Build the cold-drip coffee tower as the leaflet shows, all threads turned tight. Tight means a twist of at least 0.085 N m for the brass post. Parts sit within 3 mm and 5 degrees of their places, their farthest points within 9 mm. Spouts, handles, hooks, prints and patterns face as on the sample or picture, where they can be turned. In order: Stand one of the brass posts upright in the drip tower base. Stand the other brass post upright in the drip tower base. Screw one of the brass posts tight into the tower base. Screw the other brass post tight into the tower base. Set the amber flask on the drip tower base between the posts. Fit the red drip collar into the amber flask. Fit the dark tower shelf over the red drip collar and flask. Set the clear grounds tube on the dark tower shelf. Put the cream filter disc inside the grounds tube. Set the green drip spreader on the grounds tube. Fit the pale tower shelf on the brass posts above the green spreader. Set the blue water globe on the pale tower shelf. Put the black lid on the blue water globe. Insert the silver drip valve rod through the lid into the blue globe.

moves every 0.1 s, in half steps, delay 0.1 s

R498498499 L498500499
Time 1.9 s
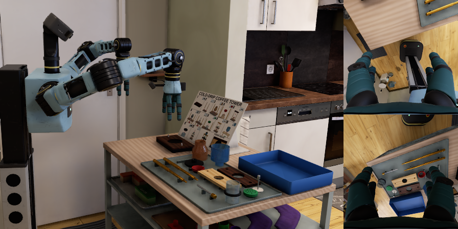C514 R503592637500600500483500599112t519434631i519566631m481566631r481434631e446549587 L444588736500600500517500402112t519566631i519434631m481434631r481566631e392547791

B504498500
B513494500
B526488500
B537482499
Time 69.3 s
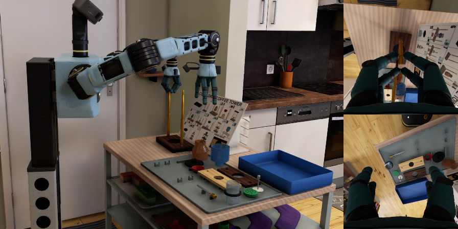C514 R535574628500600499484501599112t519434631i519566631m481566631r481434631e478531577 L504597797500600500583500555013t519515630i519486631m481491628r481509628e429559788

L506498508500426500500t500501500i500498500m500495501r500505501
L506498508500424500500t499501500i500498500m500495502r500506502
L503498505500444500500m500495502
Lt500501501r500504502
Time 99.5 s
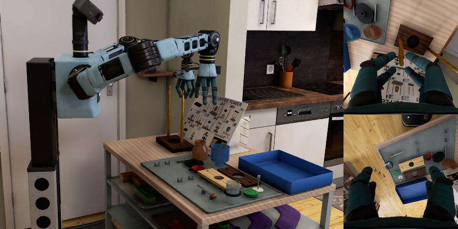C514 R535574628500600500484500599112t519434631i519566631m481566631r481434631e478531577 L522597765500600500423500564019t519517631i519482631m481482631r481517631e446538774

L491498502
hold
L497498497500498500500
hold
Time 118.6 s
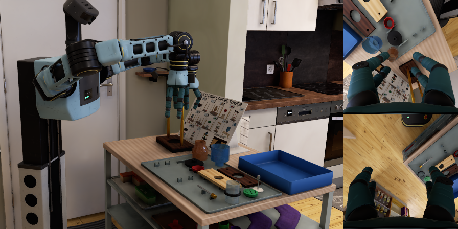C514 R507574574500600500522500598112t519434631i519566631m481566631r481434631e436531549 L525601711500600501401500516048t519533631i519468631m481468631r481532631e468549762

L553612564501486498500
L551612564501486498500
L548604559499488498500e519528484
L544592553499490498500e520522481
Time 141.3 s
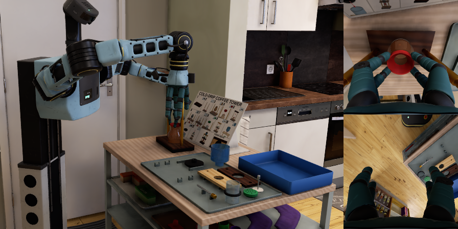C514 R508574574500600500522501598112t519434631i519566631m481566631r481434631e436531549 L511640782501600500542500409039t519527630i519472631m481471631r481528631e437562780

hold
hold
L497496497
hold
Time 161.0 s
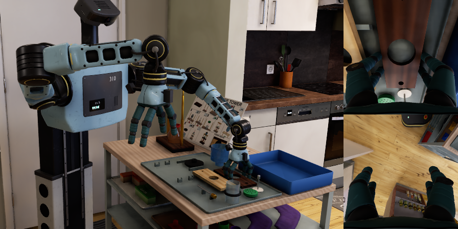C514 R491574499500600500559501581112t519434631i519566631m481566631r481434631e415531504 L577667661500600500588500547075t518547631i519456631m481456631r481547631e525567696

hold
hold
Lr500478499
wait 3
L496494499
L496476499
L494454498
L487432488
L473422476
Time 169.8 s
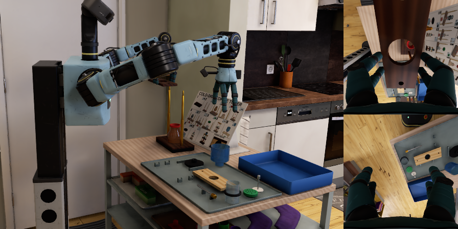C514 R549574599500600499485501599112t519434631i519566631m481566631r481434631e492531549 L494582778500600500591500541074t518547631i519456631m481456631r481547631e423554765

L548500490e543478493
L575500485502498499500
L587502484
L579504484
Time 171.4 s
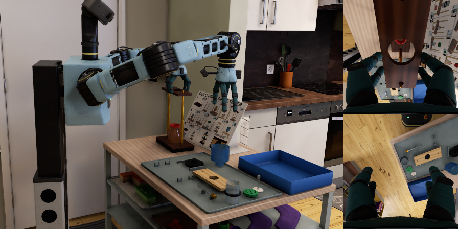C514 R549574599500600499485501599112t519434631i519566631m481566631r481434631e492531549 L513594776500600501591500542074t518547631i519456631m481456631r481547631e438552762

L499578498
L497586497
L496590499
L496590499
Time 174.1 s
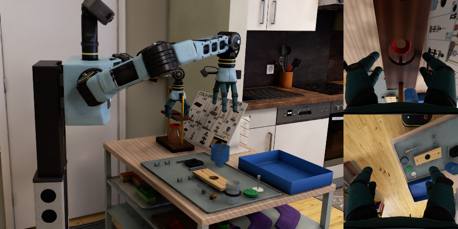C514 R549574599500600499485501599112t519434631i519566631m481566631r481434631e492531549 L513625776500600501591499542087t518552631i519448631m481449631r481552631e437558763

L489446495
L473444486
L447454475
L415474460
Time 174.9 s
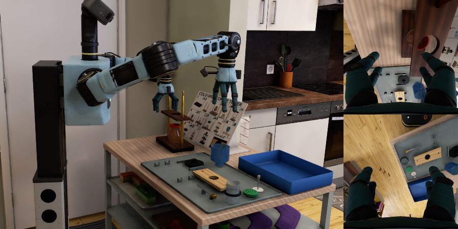C514 R549574599500600499485501599112t519434631i519566631m481566631r481434631e492531549 L494616766501600502591498542087t518552631i519448631m481449631r481552631e419559765

L440520370
L465526362
L497532367
L537536379
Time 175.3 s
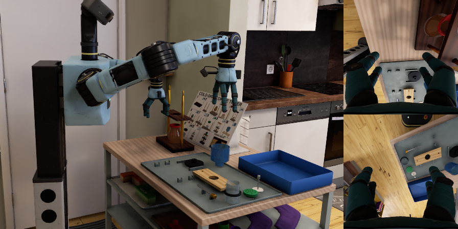C514 R549574598500600499485501599112t519434631i519566631m481566631r481434631e492531549 L485619746501600502591498542087t518552631i519448631m481449631r481552631e410560765

L577538407
Re501500502 L609536443e639488490
L623530473
L621524496498500499500
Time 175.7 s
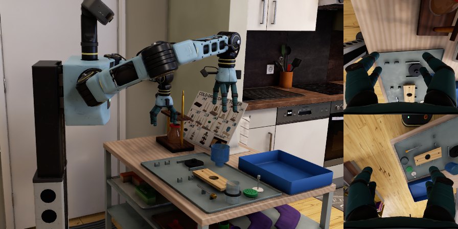C514 R549574598500600499485501599112t519434631i519566631m481566631r481434631e492531549 L498625732500600501591500542087t518552631i519448631m481449631r481552631e427559765

L605518504
L581514507499500498500
L556508507
L530504504
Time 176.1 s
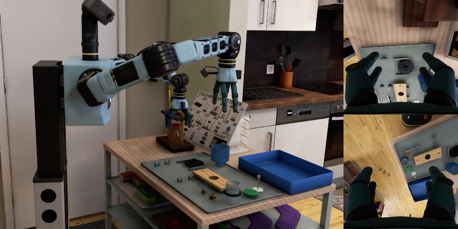C514 R550574598500600499485501599112t519434631i519566631m481566631r481434631e492531549 L515628732499600500591501542087t518552631i519448631m481449631r481552631e444558761

hold
hold
hold
hold
B500497495
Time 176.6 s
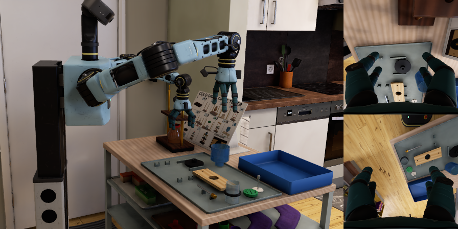C514 R549574598500600499485501599112t519434631i519566631m481566631r481434631e492531549 L517629733500600500591500542087t518552631i519448631m481449631r481552631e447559760

B499488481
B498477462
B497468449
B497466446
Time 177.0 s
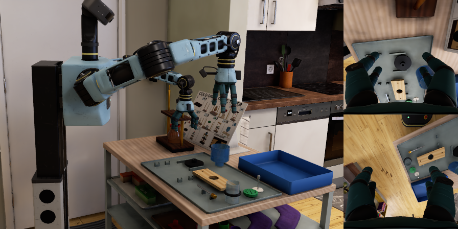C514 R548573589500600499490501599112t519434631i519566631m481566631r481434631e487531540 L522630725500600499593500537087t518552631i519448631m481449631r481552631e453559753

B497471454
B498482470
B501492485
B507493482
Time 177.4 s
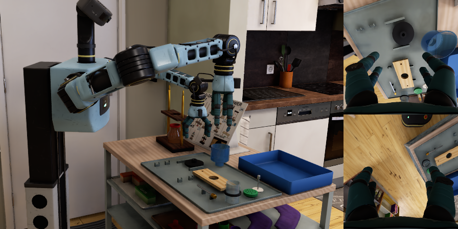C514 R541574554500600501503499600112t519434631i519566631m481566631r481434631e475531519 L533628693500600501597500525087t518552631i519448631m481449631r481552631e469559735

B515487467
B520480450
B522478445
B520480451
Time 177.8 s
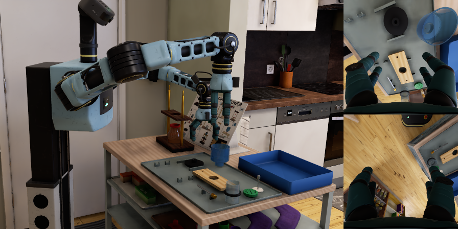C514 R539573545500600498512502599112t519434631i519566631m481566631r481434631e471531509 L544630682500600499599500516087t518552631i519448631m481449631r481552631e484559724

B514486467
hold
hold
hold
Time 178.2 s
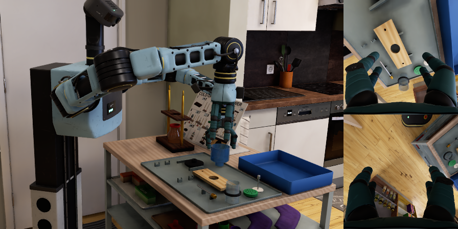C514 R537574520500600500522500598112t519434631i519566631m481566631r481434631e464531497 L556629657500600501600500506087t518552631i519448631m481449631r481552631e499559710

hold
hold
hold
hold
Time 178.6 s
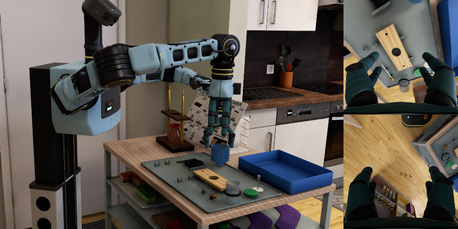C514 R537573524500600499522501598112t519434631i519566631m481566631r481434631e465531498 L555629661500600500600500506087t518552631i519448631m481449631r481552631e499559711

hold
hold
hold
hold
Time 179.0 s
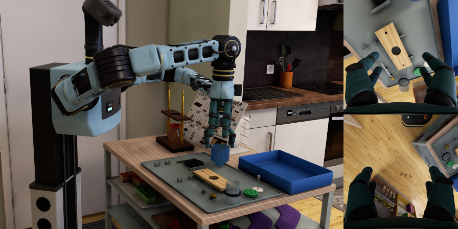C514 R536574523500600500522501598112t519434631i519566631m481566631r481434631e465531498 L555629660500600500600500506087t518552631i519448631m481449631r481552631e499559710

hold
L499498498
L498500493t500492500i500508500m500508500r500492500
L502504471t500488500i500511500m500511500r500488500
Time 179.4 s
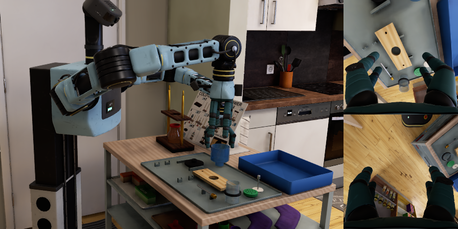C514 R537574523500600500522500598112t519434631i519566631m481566631r481434631e465531498 L555629660500600500600500506087t518552631i519448631m481449631r481552631e499559710

L507508444t500489500i500511500m500511500r500488500
L514514409t500490500i500511500m500511500r500489500
L517518384t500497500i500504500m500504500r500496500
L519522368i500501500m500501500
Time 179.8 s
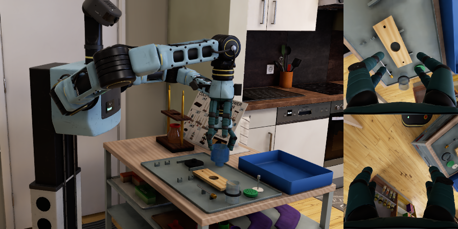C514 R537573523500600499522501598112t519434631i519566631m481566631r481434631e465531498 L556630653500600500600500506063t518539631i519460631m481460631r481539631e503559706

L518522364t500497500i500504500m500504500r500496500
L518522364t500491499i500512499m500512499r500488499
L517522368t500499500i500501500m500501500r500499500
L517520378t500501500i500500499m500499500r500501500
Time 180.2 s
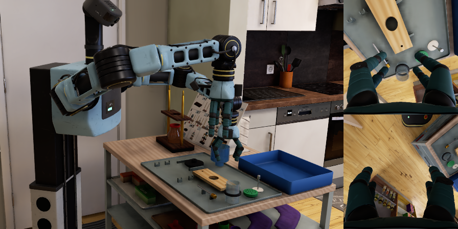C514 R537574523500600499522501598112t519434631i519566631m481566631r481434631e465531498 L560634631500600501600500506052t518534631i519466631m481466631r481534631e514562689

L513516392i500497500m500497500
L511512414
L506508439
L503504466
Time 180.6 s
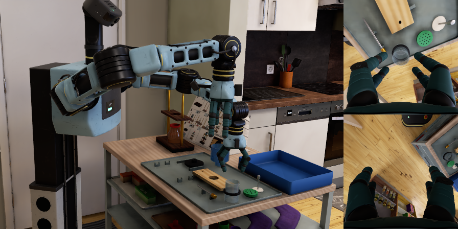C514 R537574523500600500522501598112t519434631i519566631m481566631r481434631e465531498 L563637612499600501600500506053t518535631i519465631m481466631r481534631e518565672

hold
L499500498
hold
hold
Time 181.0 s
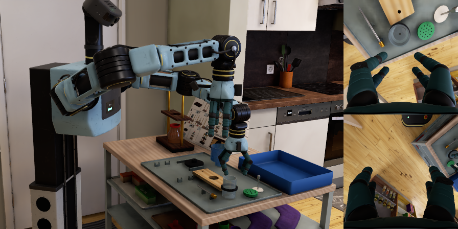C514 R537574523500600500522500598112t519434631i519566631m481566631r481434631e465531498 L564638607500600500600500506053t518535631i519465631m481466631r481534631e519566667

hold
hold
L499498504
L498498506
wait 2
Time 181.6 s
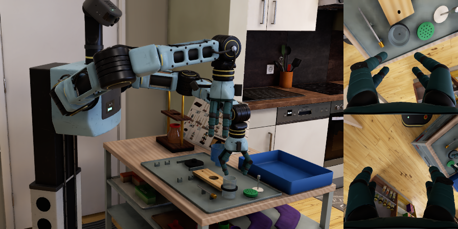C514 R537574523500600500522500598112t519434631i519566631m481566631r481434631e465531498 L564638608500600500600500506053t518535631i519465631m481466631r481534631e519566668

hold
L496500515e500494508
L492500531
L489500549
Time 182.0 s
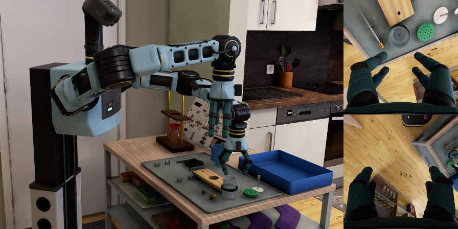C514 R537574523500600500522500598112t519434631i519566631m481566631r481434631e465531498 L564638609500600500600500506053t518535631i519465631m481466631r481534631e519565668

L487498556
L488498553
L490498543499500502500
L493500527
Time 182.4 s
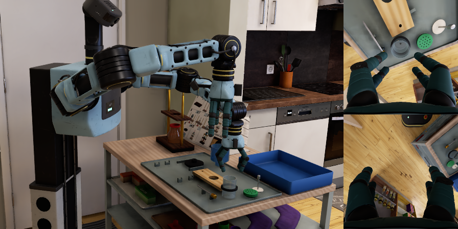C514 R537574523500600500522500598112t519434631i519566631m481566631r481434631e465531498 L562638617501600500600499506053t518535631i519465631m481466631r481534631e518564676

hold
hold
hold
hold
L498516501
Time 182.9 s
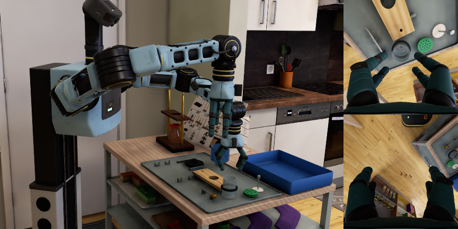C514 R537574523500600500522500598112t519434631i519566631m481566631r481434631e465531498 L562638619500600500600500506053t518535631i519465631m481466631r481534631e517564679

L500534500501500498500
L500554500
L498562499
L498556501
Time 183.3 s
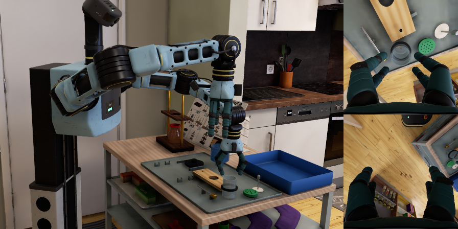C514 R537574523500600500522500598112t519434631i519566631m481566631r481434631e465531498 L562644619500600500600500506053t518535631i519465631m481466631r481534631e517566678

L498546501
L498528501
hold
hold
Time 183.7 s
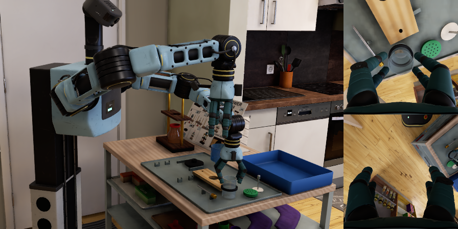C514 R537574523500600500522500598112t519434631i519566631m481566631r481434631e465531498 L562652619500600500600500506053t518535631i519465631m481466631r481534631e517570676

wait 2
L498498501t500495500i500505500m500505500r500495500
hold
Lt500495500i500505500m500505500r500495500
Lt500495500i500505500m500505500r500495500
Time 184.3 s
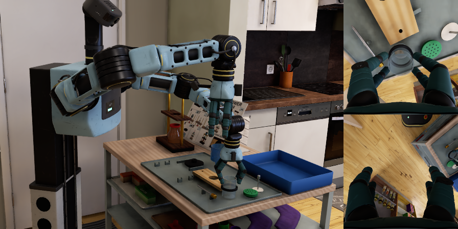C514 R537574523500600500522500598112t519434631i519566631m481566631r481434631e465531498 L562652619500600500600500506047t518531631i519468631m481468631r481531631e517570676

Lt500495500i500505500m500505500r500495500
Lt500495500i500505500m500505500r500495500
Lt500499500i500502500m500502500r500498500
Lt500494499i500509498m500510498r500491498
Lt500489497i500517495m500517495r500484495
Lt500486495i500521493m500521493r500479493
Lt500487496i500520494
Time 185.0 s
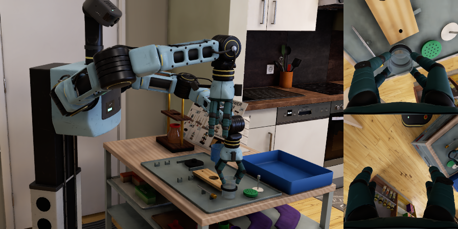C514 R537574523500600500522500598112t519434631i519566631m481566631r481434631e465531498 L562652619500600500600500506037t518526631i519473631m481473631r481526631e517570676

Lr500481494
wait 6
L498488501
L498468501
L495446505
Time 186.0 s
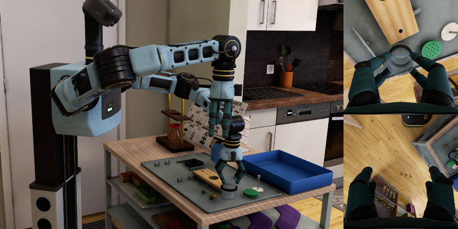C514 R537574523500600500522500598112t519434631i519566631m481566631r481434631e465531498 L562652619500600500600500506035t519525631i519474631m481474631r481525631e517570676

L486430513
L474430526
L461436543
L456448548
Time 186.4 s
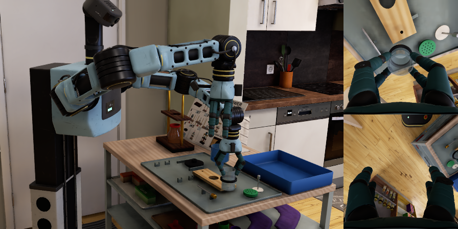C514 R537574523500600500522500598112t519434631i519566631m481566631r481434631e465531498 L560642621501600500600499506035t519525631i519474631m481474631r481525631e516565681

L459462545
L470474533
L483486518
hold
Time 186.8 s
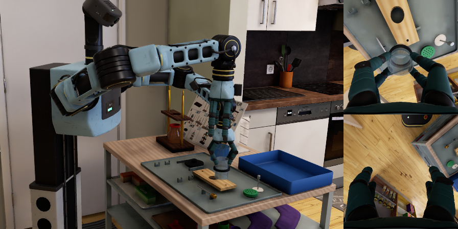C514 R537574523500600500522500598112t519434631i519566631m481566631r481434631e465531498 L554635628501600500600499506035t519525631i519474631m481474631r481525631e513562691

hold
L498498501
hold
B499500501
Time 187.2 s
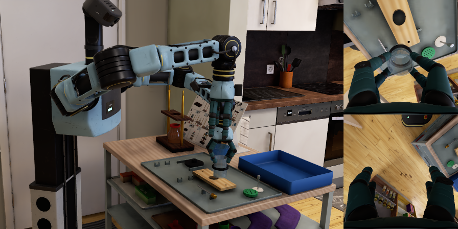C514 R537574523500600500522500598112t519434631i519566631m481566631r481434631e465531498 L553634629500600500600500506035t519525631i519474631m481474631r481525631e512561692

B495504511
B488510529
B481516546
B477519555
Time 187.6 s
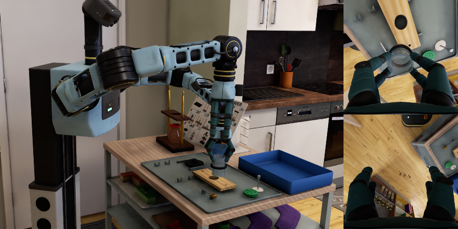C514 R538574527500600500518500598112t519434631i519566631m481566631r481434631e467531501 L551634634500600501600500510035t519525631i519474631m481474631r481525631e508561697

B477518554
B482514543
B490508523
B498506513
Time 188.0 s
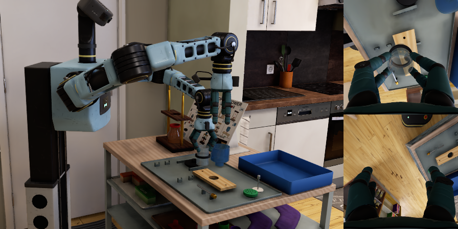C514 R540573558500600499503501600112t519434631i519566631m481566631r481434631e475531518 L537634665501600499597500524035t519525631i519474631m481474631r481525631e486561718

B501512522
B501523540
B500531554
B499534556
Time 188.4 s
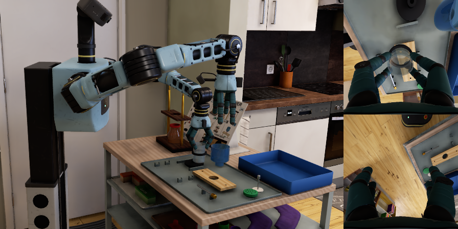C514 R545575567499600501497499600112t519434631i519566631m481566631r481434631e481531528 L535634674500600502595500531035t519525631i519474631m481474631r481525631e479561727

B499530549
B499520533
hold
hold
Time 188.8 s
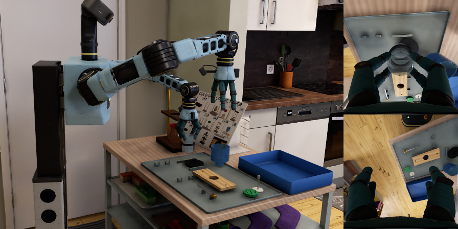C514 R548573605500600498483502598112t519434631i519566631m481566631r481434631e493531550 L524635708501600499590500544035t519525631i519474631m481474631r481525631e462561748

hold
hold
hold
hold
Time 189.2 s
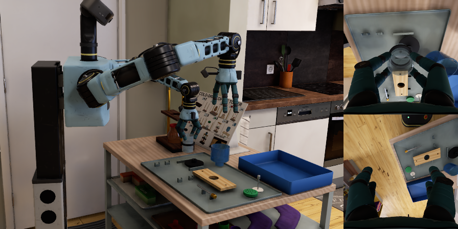C514 R550574599500600500483500598112t519434631i519566631m481566631r481434631e493531550 L524634704500600501590500544035t519525631i519474631m481474631r481525631e462561748

hold
hold
hold
hold
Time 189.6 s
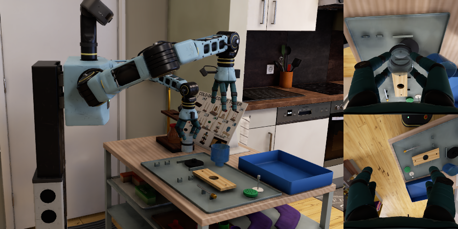C514 R549574602500600499483501598112t519434631i519566631m481566631r481434631e493531551 L524634706500600500590500544035t519525631i519474631m481474631r481525631e462561748

hold
hold
L487488519500504500500
L474476536500510500500
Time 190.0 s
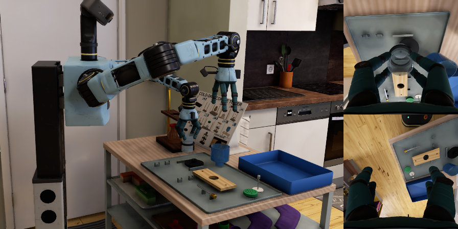C514 R549574601500600500483500598112t519434631i519566631m481566631r481434631e493531551 L524634706500600500590500544035t519525631i519474631m481474631r481525631e462561748

L458462561500516500500
L447452581500522500500t500489497i501520494m501520493r501481494
L439446595500524500500
L435442603500526500500
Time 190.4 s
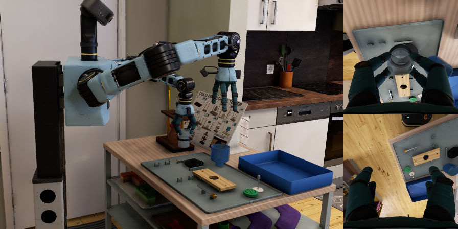C514 R549574601500600500483500598112t519434631i519566631m481566631r481434631e493531551 L519629714500600500593499537035t519525631i519474631m481474631r481525631e454559754

L432440606500528500500
L432438606501528502500i501519494m501520494r501481494
L432438606501528502500i501519494m501520494r501481494
L432438604501528502500i501519494m501520493r501481494
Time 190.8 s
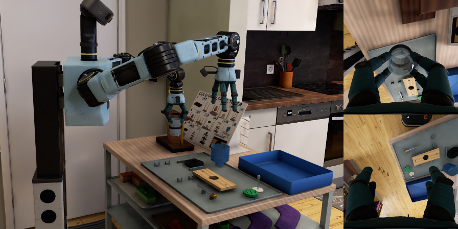C514 R549574602500600500483500598112t519434631i519566631m481566631r481434631e493531551 L508620731501600500597499522035t519525631i519474631m481474631r481525631e437557762

L432438604500528500500i501519494m501520493r501481494
L432438604500528500500i501519494m501520493r501481494
L435438603500528500500i501519494m501520494r501481494
L442442600501526502500i501519494m501520494r501481494
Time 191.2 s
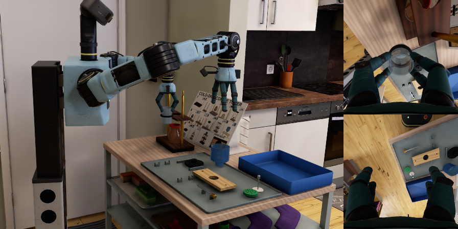C514 R549574602500600500483500598112t519434631i519566631m481566631r481434631e493531551 L497610749501600499600499507035t519525631i519474631m481474631r481525631e422558765

L468452595501522502500i501519494m501520494r501481494
L502466585501518502500i502519494m501520493r502481494
L537482570i502519494m502520493r502481494
L562496554502506501500i502519494m502520493r502481494
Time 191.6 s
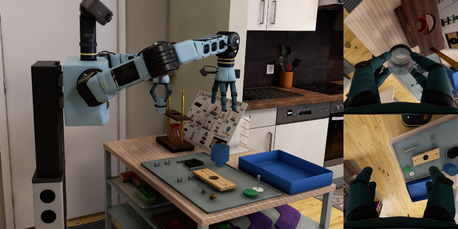C514 R549573602500600499483501598112t519434631i519566631m481566631r481434631e493531551 L491602765500600499600500493035t519525631i519474631m481474631r481525631e415558765

L576502541i502519494m502520494r502481494e577482492
L577506536i502519494m502520494r502481494e580480489
L567504529i502519494m502520494r502481494
L554502523i502519494m502520493r502481494
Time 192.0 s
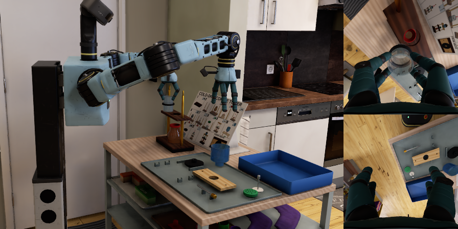C514 R549574602500600499483501598112t519434631i519566631m481566631r481434631e493531551 L502602773500600499600500491035t519525631i519474631m481474631r481525631e426555764

L534500513i502519494m502520493r502481494
Li502519494m502520493r502481494
Li502519494m502520494r502481494
Lt499489497i502519494m502520494r502481494
